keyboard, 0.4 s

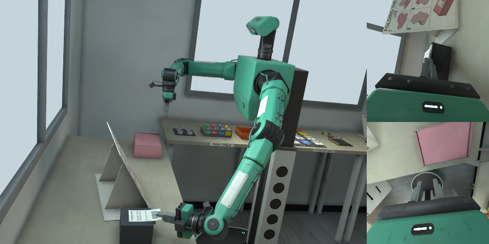R -42 470 1897, 0 100 1, -12 -1 99, 28. L -6 653 1124, -90 14 41, 17 99 3, 0. Base. Camera 737, 3 26 97, 99 -12 0

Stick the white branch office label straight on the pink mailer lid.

L> d6 w1
